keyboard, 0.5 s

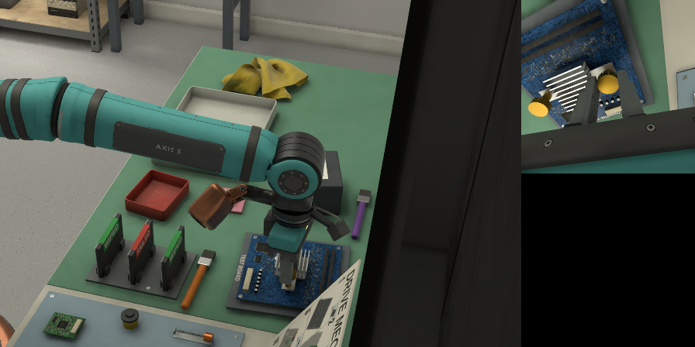R 83 992 1040, 0 100 0, -33 0 -94, 24. Camera 1056, 2 60 80, 100 -3 0

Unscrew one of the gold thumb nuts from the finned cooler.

> z15
